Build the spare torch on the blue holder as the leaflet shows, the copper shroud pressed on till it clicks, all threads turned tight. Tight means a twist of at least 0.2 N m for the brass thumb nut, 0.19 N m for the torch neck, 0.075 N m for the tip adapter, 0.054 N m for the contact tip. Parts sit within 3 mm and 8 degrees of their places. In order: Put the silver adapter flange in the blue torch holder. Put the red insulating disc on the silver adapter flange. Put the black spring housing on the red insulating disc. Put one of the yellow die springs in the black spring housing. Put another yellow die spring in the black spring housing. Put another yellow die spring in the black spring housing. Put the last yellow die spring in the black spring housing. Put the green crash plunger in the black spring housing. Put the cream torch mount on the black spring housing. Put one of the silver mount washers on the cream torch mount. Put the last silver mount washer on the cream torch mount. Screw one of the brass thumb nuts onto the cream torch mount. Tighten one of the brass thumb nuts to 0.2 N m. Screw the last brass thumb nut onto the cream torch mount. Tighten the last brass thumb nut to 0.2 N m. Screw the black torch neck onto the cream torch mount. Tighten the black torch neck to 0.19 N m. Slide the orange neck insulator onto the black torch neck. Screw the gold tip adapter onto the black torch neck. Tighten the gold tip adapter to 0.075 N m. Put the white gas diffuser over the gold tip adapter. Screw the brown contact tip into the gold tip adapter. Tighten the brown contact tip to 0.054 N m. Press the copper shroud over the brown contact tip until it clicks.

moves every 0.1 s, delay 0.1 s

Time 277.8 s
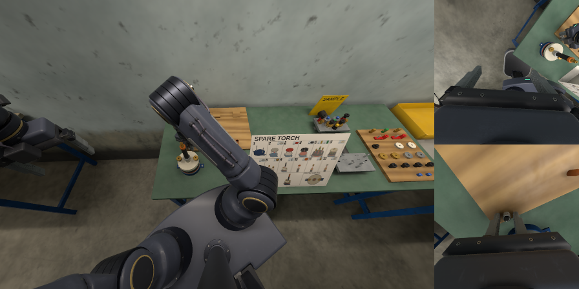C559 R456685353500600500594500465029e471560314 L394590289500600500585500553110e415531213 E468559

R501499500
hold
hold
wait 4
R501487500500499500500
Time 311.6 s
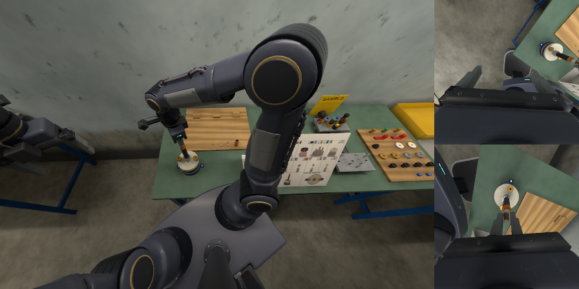C559 R458626327500600500444500583016e519529296 L394590289500600500585500553110e415531213 E468559

R501499500500441500500
R501499500500441500500e504501506
R501499499501442500500
R501499498500444500500
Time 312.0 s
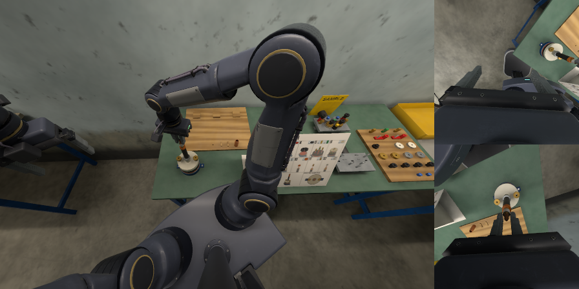C559 R458626327500600500402500522016e521529300 L394590289500600500585500553110e415531213 E468559

R501500499500448500500
R501500500500462501484
R501500500500482501500
R501499499500495500500
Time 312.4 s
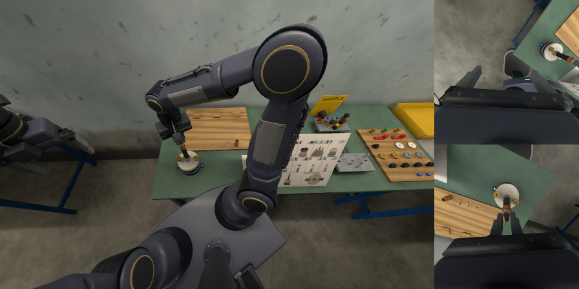C559 R458626327500600500412500453016e523530303 L394590289500600500585500553110e415531213 E468559

hold
hold
hold
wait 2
R501499499500518500500
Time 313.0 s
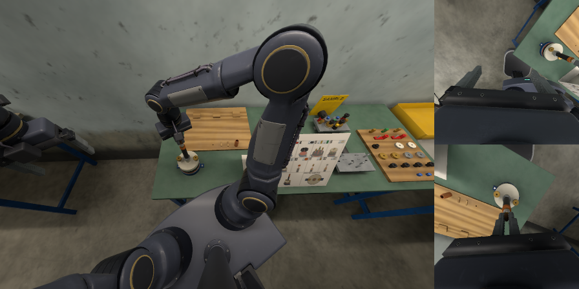C559 R458626327500600500414500449009e523530303 L394590289500600500585500553110e415531213 E468559

R501499499500536500500
R501499499500548500500
R501500499500553500500e494498491
R501500499500556500500
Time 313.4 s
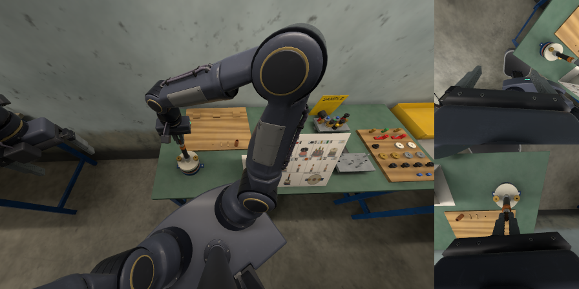C559 R458626327500600500400500500009e523530301 L394590289500600500585500553110e415531213 E468559

R501500499500556500500
R501500499500558500500
R501500499500557500500
R501500499500557500500e492498489
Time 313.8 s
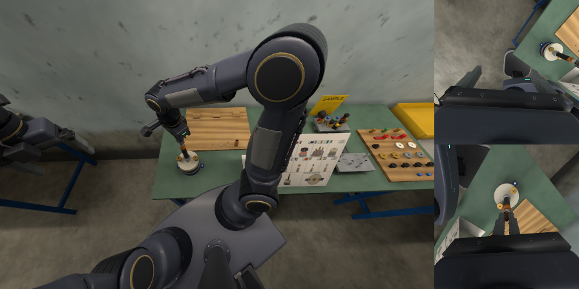C559 R458626327500600500425500567009e521529298 L394590289500600500585500553110e415531213 E468559

R501500499500556500500
R500500499500556500500
R500500500500556501500
R501500500500557501500
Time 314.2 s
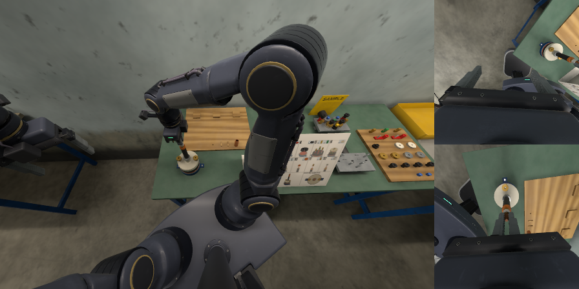C559 R458626327501600500510500599009e518528293 L394590289500600500585500553110e415531213 E468559

R501500500500556500500e490499486
R500500500500556500500
R501500500501557500500
R501500500501557500500
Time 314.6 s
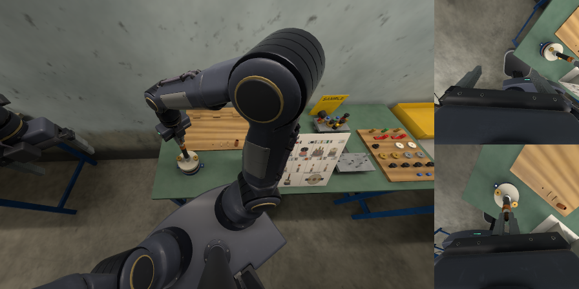C559 R458626327500600500580500560009e514528288 L394590289500600500585500553110e415531214 E468559

R501500500500558500500
R501500500500558500500e485501481
R501500500501557500500
R501500500501556500500
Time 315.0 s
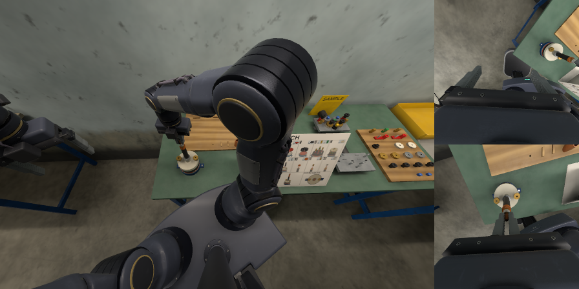C559 R458626327500600499598500480009e509528282 L394590289500600500585500553110e415531214 E468559

R501500500501556500500
R501500500500556500500e479506477
R501500500500557500500
R501500500501557500500
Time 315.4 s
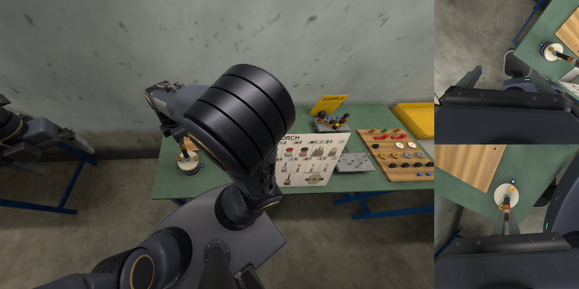C559 R458626327500600499551499414009e501530273 L394590289500600500585500553110e415531214 E468559

R502500500501555500500
R502500499500553500500
R502500499500544500500
R501500499500528500500
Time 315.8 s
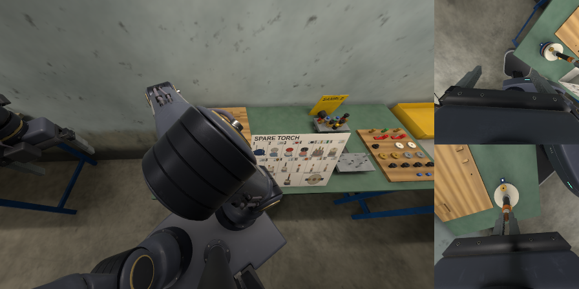C559 R458626327500600500475500403009e492534264 L394590289500600500585500553110e415531214 E468559

hold
hold
hold
R502500500500500500510
hold
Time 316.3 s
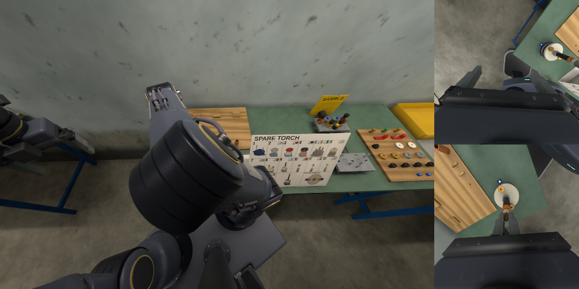C559 R458626327500600500460500408008e489536261 L394590289500600500585500553110e415531213 E468559

hold
hold
R501500499
hold
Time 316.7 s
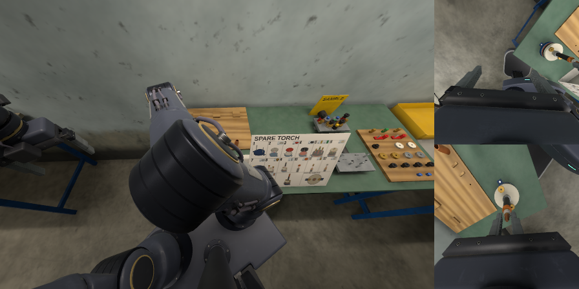C559 R458626327500600500460500408018e489536261 L394590289500600500585500553110e415531214 E468559

hold
hold
R501489500
R502479500
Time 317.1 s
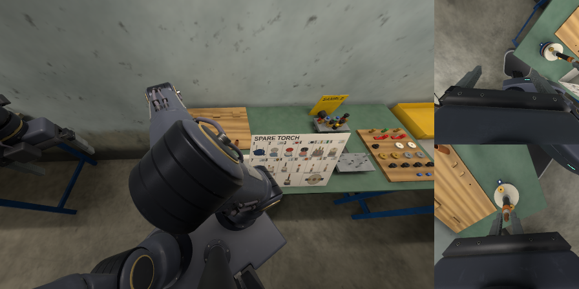C559 R458626327500600500460500408018e489537261 L394590289500600500585500553110e415531213 E468559

R506478502500497500500
R513484505500492500500
R527498512500483500500
R541513519500473500517
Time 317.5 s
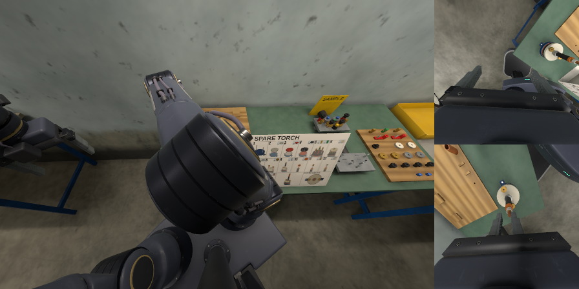C559 R462618328500600500468500405018e494534262 L394590289500600500585500553110e415531214 E468559

R550525523500463500500
R554531525500455500500
R552532524500451500500
R551532524501448500500
